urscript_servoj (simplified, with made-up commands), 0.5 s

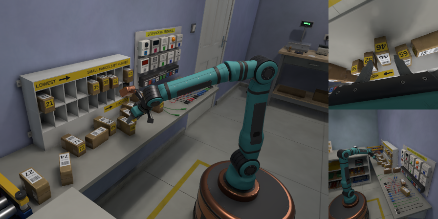R joints -23 2 108 -35 52 69, 728 175 102, 51 -27 -82, 48 88 0, 59. Base. Camera 386 1201 728, 15 -88 -46, -97 -21 9
servoj([-0.4027, 0.0387, 1.8808, -0.6095, 0.9012, 1.2090])
rq_move(118)
set_base([0.000, 0.000, 0.0000])

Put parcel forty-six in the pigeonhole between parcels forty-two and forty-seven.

servoj([-0.3984, 0.0563, 1.9106, -0.6275, 0.8622, 1.2372])
rq_move(124)
set_base([0.000, 0.000, 0.0002])
